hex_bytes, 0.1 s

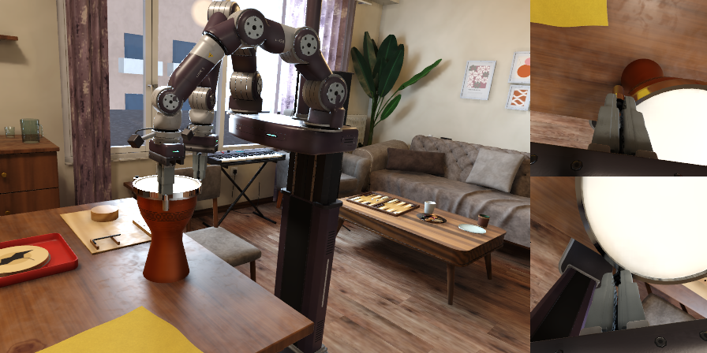R -175 286 1096, 0 100 0, -100 0 9, 8. L -233 286 925, -1 100 1, -66 -1 75, 8. Base. Camera 575, 2 24 97, 100 -8 0

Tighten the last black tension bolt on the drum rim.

8007FF8007ED80B809C228008008007FC8077FCCF4800800800
